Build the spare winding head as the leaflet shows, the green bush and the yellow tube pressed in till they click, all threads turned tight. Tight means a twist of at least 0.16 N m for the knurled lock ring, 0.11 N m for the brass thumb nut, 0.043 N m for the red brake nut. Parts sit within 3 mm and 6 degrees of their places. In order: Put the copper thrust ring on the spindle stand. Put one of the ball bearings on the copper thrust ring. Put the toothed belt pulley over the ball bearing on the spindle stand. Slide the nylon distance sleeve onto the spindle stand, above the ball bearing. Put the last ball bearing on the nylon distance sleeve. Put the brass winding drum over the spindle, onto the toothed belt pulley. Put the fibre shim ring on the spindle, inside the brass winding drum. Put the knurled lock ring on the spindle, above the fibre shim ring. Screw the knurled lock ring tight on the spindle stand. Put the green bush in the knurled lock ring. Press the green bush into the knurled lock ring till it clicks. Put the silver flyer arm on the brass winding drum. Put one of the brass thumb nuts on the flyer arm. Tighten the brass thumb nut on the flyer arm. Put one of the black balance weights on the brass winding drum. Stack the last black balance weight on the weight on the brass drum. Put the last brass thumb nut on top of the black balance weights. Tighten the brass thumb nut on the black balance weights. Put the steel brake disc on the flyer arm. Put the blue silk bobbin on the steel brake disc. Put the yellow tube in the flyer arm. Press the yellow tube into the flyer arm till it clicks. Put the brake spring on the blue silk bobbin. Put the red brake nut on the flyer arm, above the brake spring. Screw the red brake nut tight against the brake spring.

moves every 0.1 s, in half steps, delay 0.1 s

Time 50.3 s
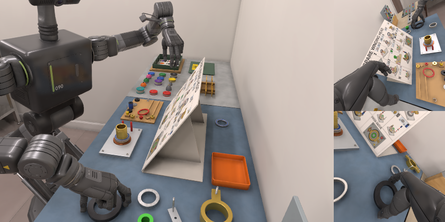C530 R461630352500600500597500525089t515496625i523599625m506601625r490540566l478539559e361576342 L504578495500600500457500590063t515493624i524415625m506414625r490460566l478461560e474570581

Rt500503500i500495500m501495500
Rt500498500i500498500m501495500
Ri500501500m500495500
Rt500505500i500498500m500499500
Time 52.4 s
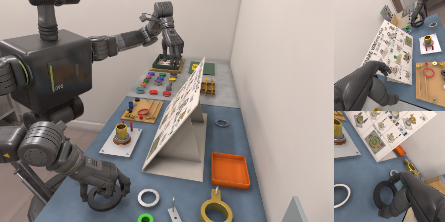C530 R461624356500600500596500528081t515499625i524595626m506595625r490542556l478542551e361574342 L504578495500600500457500590063t515493624i524415625m506414625r490460566l478461560e474570581

R498468564500488500500e512484500
R499466573502486500500e518480501
R499466582502486500500
R496466588500484500500
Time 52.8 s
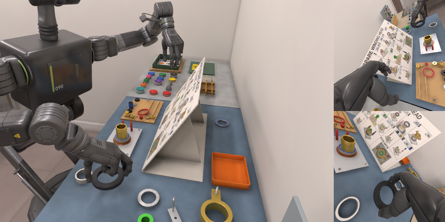C530 R461618369500600500593500536081t515499625i524595626m506595625r490542556l478542551e364571342 L504579495500600500457500590063t515493624i524415625m506414625r490460566l478461560e474570581

R495468594500482500500
R498470598500482500500
R498474600500482500500
R497478596500484500500e546482506
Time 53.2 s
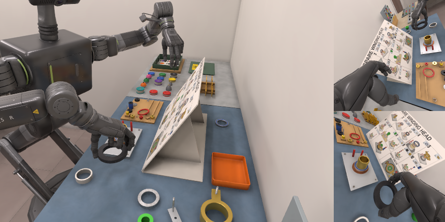C530 R461611388500600500589500546081t515499625i524595626m506595625r490542556l478542551e371569342 L504579495500600500457500590063t515493624i524415625m506414625r490460566l478461560e474570581

R496484588502484500500e549484509
R496486578502486500500e547488510 Le496496501
R497492572500486500500e547490512
R498492564500488500500e543488512
